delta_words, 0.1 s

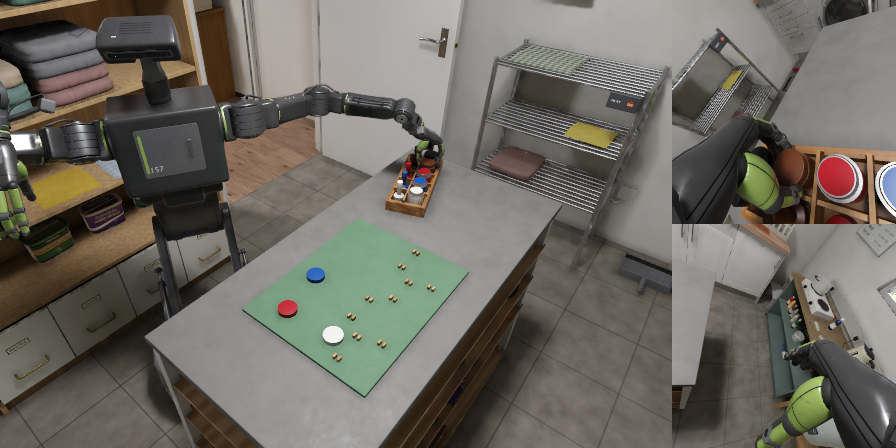R -594 527 703, 0 100 0, 34 0 -94, 96, tips 15 -12 123, 21 106 124, 4 106 125, -13 107 122, -28 104 102. L 326 830 1410, 0 100 0, -96 0 -27, 43, tips 15 -16 124, 24 -75 125, 7 -75 125, -9 -40 59, -21 -40 54. Base. Camera 908, 0 62 78, 100 0 0

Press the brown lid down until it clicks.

R right 0 L right 0 close 14t501495500i499503499m500503500r500499499l500499499
